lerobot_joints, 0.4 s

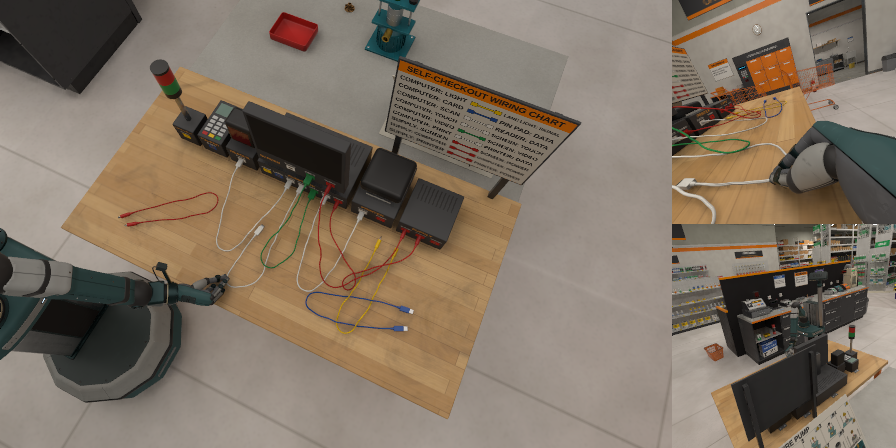R joints -32 43 116 -44 70, 575 368 861, 24 82 -53, 96 -28 -1, 0, tips 17 43 125, 16 52 126, 7 45 63. Torso joints 570. Base. Camera 997 258 2088, -15 31 -94, 91 42 0
{"j1.pos": -32.2, "j2.pos": 42.8, "j3.pos": 116.3, "j4.pos": -44.1, "j5.pos": 69.9, "grip.pos": 0, "thumb_x.pos": 17.0, "thumb_y.pos": 42.6, "thumb_z.pos": 124.6, "index_x.pos": 16.5, "index_y.pos": 51.6, "index_z.pos": 125.7, "middle_x.pos": 6.5, "middle_y.pos": 44.8, "middle_z.pos": 62.7, "t1.pos": 569.6, "forward.pos": 0.0, "left.pos": 0.0, "turn_left.pos": 0.0}

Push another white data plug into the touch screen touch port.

{"j1.pos": -30.6, "j2.pos": 41.7, "j3.pos": 119.1, "j4.pos": -45.6, "j5.pos": 69.7, "grip.pos": 0, "thumb_x.pos": 16.0, "thumb_y.pos": 52.7, "thumb_z.pos": 121.0, "index_x.pos": 18.2, "index_y.pos": 41.6, "index_z.pos": 122.3, "middle_x.pos": 6.5, "middle_y.pos": 44.8, "middle_z.pos": 62.6, "t1.pos": 569.6, "forward.pos": 0.0, "left.pos": 0.0, "turn_left.pos": 0.0}
